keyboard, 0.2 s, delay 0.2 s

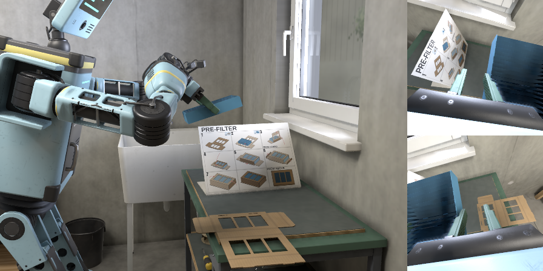R 32 139 1274, 73 67 11, 15 -1 -99, 38. L 2 142 1458, 74 67 12, 16 0 -99, 38. Base. Camera 1294, 0 17 98, 100 1 0

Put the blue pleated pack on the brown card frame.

R> z2 L> z2 B 0 -9 0.0
